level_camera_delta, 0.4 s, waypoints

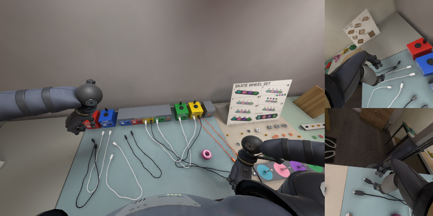R 355 632 65, 5 100 -2, -36 0 -93, 25, tips 15 27 124, 24 66 125, 6 67 126, -10 40 66, -21 39 59. L -342 436 254, -1 100 5, 96 0 29, 24, tips 15 -27 124, 23 -66 125, 6 -67 125, -10 -40 66, -21 -39 60. Base. Head -7 50. Camera 680, 0 77 64, 100 0 0

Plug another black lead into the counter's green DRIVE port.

R512521504500514500501t500500500m500500500r500500500l500500499 L500500500500500500501t500500500i500500500m500500500r499500500l500501500 B500500500
